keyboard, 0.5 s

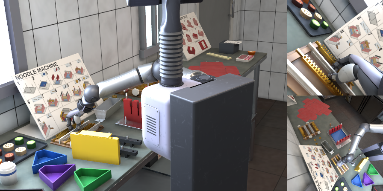R -309 694 1469, 0 100 0, -88 0 47, 5, tips 13 31 105, 20 48 105, 5 49 104, -8 34 53. Base. Camera 714, -1 35 94, 100 3 0

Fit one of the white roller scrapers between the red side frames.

> r19 x5 ring 0 1 -5
